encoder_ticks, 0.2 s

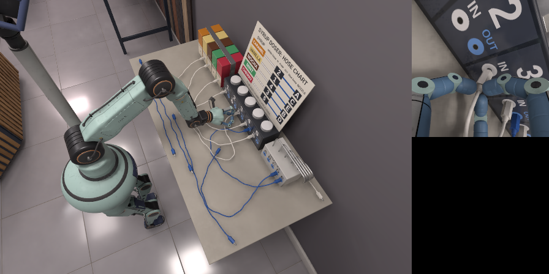R joints -5 52 110 6 -52 57, 667 44 49, 91 0 -42, 22 -86 46, 11, tips 0 -14 132, 10 6 132, -13 8 133. Torso joints 316. Base. Camera 246 -564 1086, 20 45 -87, 91 -40 -1
1987,2635,3303,2119,1460,2702,11,0,-14,132,10,6,132,-13,8,133,316,0,0,2048

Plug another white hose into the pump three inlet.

1987,2636,3300,2117,1461,2701,8,0,-13,131,9,5,131,-11,6,131,316,0,0,2048
